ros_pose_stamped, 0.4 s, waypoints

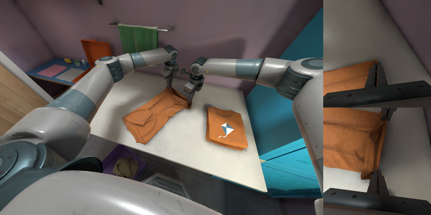R 675 -1 35, 9 -1 -100, 87 -48 9, 3. L 770 170 37, 11 0 -99, 87 -48 10, 5. Base. Head 18 50. Camera 130 24 568, 61 20 -77, 31 -95 0
right_pose: {position: {x: 0.6745, y: -0.0013, z: 0.0352}, orientation: {x: 0.859, y: 0.509, z: 0.038, w: 0.028}}
right_gripper: {position: 0.0029}
left_pose: {position: {x: 0.7704, y: 0.1704, z: 0.0369}, orientation: {x: 0.858, y: 0.511, z: 0.049, w: 0.027}}
left_gripper: {position: 0.0047}
base: {forward: 0.0000, left: 0.0000, turn_left: 0.000}
head: {pan: 0.312, tilt: 0.874}

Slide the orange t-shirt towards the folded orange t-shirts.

right_pose: {position: {x: 0.6852, y: -0.0074, z: 0.0362}, orientation: {x: 0.859, y: 0.510, z: 0.038, w: 0.028}}
right_gripper: {position: 0.0299}
left_pose: {position: {x: 0.7811, y: 0.1649, z: 0.0381}, orientation: {x: 0.860, y: 0.507, z: 0.040, w: 0.025}}
left_gripper: {position: 0.0297}
base: {forward: 0.0002, left: 0.0000, turn_left: 0.000}
